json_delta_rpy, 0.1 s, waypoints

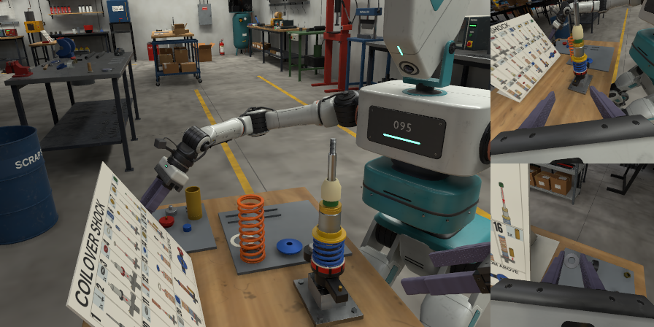R 677 -432 842, 69 -12 -71, -17 -99 0, 39. L 450 256 947, 8 -82 -57, -99 -10 0, 88. Base. Camera 984 513 1357, -54 -76 -37, -81 59 -4

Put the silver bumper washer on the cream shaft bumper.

{"right": {"position": {"x": -40.6, "y": 36.8, "z": 72.6}, "rotation": {"roll": 0.2, "pitch": 0.7, "yaw": 2.3}, "grip": 0.23}, "left": {"position": {"x": -0.2, "y": -0.4, "z": 0.3}, "rotation": {"roll": 0.1, "pitch": 0.1, "yaw": -0.3}}, "base": {"forward": -0.3, "left": -0.1, "turn_left": 0.0}}
